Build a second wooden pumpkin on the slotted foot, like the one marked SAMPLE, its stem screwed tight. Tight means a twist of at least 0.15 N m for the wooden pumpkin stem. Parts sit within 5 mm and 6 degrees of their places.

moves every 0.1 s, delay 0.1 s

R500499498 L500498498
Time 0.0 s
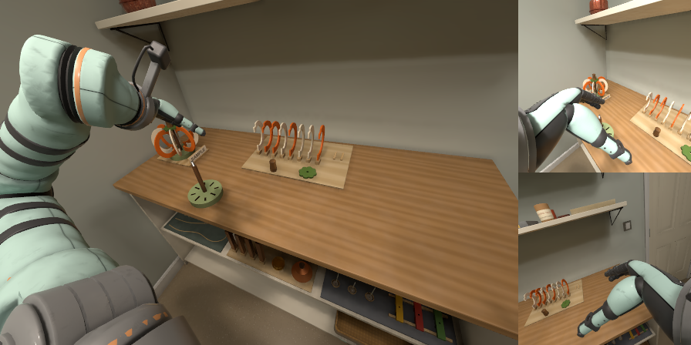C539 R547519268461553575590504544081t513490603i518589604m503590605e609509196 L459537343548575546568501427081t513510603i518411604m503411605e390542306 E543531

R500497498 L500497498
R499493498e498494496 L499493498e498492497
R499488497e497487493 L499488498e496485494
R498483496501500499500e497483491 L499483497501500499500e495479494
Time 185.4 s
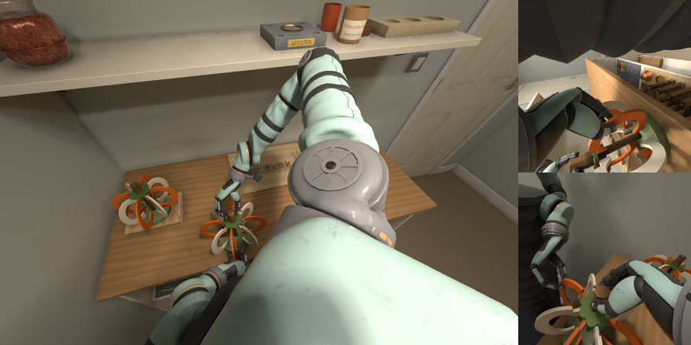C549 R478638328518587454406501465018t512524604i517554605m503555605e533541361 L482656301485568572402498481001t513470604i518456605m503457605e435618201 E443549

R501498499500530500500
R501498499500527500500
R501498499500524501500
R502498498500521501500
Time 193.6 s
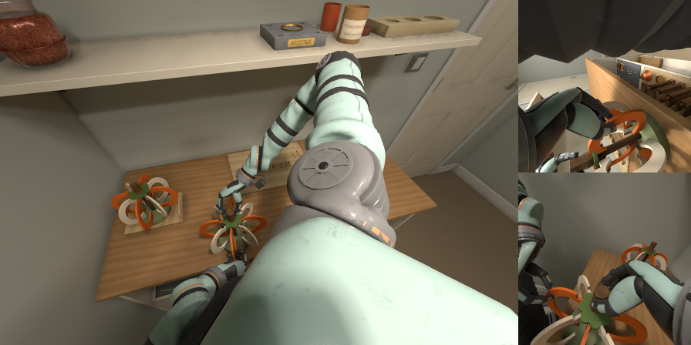C549 R477637328499586449400500501018t512524604i518554605m503555605e544543359 L481656301485568572402498481001t513470604i518456605m503457605e434618201 E443549

R501499498500518500500
R501499498501518500500
R501498498501518500500
R501499499500518501500
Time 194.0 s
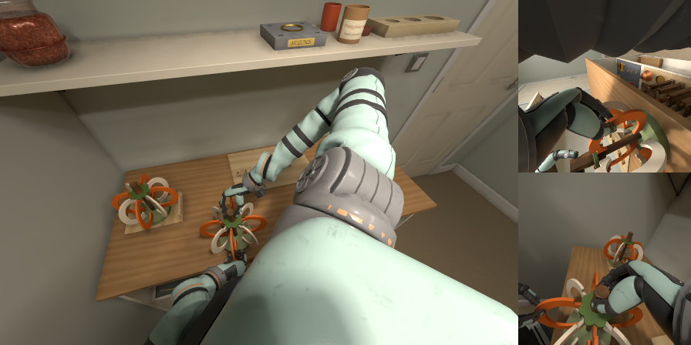C549 R478637328486586452405501530018t512524604i518554605m503555605e558550354 L481656301485568572402498481001t513470604i518456605m503457605e434618201 E443549

R501499499500520501500e533531478
R501499498500525501500
R501499498501530501500
R501499498501532500500
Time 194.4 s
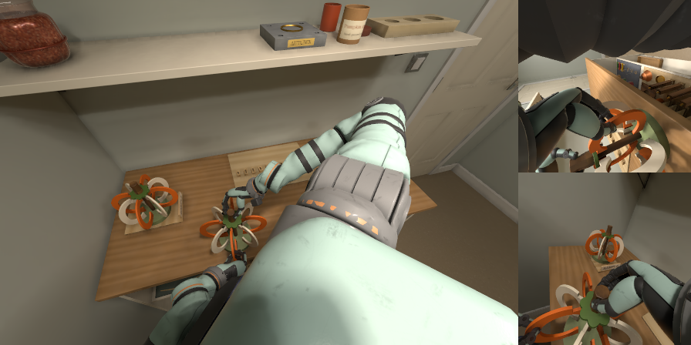C549 R478638328471586458419501558018t512524604i518554605m503555605e572563345 L481656301485568572402498481001t513470604i518456605m503457605e434618201 E443549

R501498498500532500500e517551460
R501498498501532501500
R500499497501532501500e501556452
R499499497500532500500
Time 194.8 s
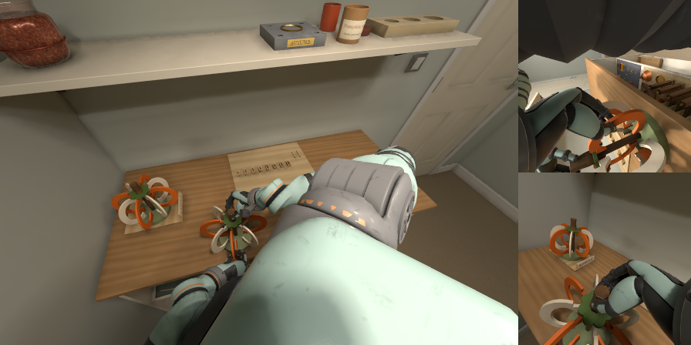C549 R478637328455586477455500589018t512523604i518554605m503555605e580585328 L481656301485568572402498481001t513470604i518456605m503457605e434618201 E443549

R499498497500531500500
R499498497501526500500
R498499497501519500500e481528463
R498499498500511500500
